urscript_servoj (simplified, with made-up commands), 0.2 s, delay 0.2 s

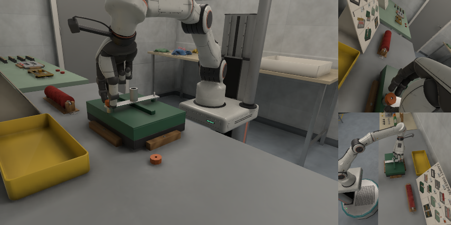R joints -19 45 48 -85 140 68, 692 96 936, 0 0 -100, -29 -96 0, 35, tips 22 37 176, 33 94 178, 9 94 178, -14 57 94, -30 55 84. Torso joints 362. Camera 1016 686 1145, -65 -67 -35, -73 68 4
servoj([-0.3377, 0.7791, 0.8310, -1.4750, 2.4428, 1.1808])
rq_move(189)
set_thumb([0.022, 0.037, 0.176])
set_index([0.033, 0.094, 0.178])
set_middle([0.009, 0.094, 0.178])
set_ring([-0.014, 0.057, 0.094])
set_little([-0.030, 0.055, 0.084])
set_torso([0.362])

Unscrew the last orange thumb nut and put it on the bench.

rq_move(216)
set_thumb([0.022, 0.044, 0.177])
set_index([0.033, 0.085, 0.178])
set_middle([0.009, 0.085, 0.178])
set_ring([-0.014, 0.058, 0.093])
